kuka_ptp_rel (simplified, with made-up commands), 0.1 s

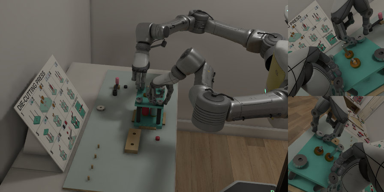R joints 85 48 -66 94 108 -62 -23, 669 -43 142, 1 -1 -100, 10 99 -1, 28, tips 15 29 134, 25 73 135, 7 73 135, -11 44 68. L joints 86 54 -75 132 58 -88 98, 582 75 140, -1 -1 -100, -100 0 1, 28, tips 15 -29 134, 26 -73 136, 6 -72 136, -11 -44 69. Torso joints 587. Base. Camera 562 1414 958, 6 -86 -51, -99 -10 5

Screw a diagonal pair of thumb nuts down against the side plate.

R: PTP_REL {A1 0.13, A2 -0.32, A3 0.26, A4 -0.69, A5 0.74, A6 -0.90, A7 -1.73}
R: GRIP(18.7)
L: PTP_REL {A1 1.84, A2 0.22, A3 -1.78, A4 0.08, A5 1.11, A6 0.60, A7 2.31}
L: GRIP(18.3)
L: SET_thumb({thumb_x -0.5, thumb_y 1.3, thumb_z 0.3})
L: SET_index({index_x 0.3, index_y 1.4, index_z 0.0})
L: SET_middle({middle_x 0.0, middle_y 1.3, middle_z 0.2})
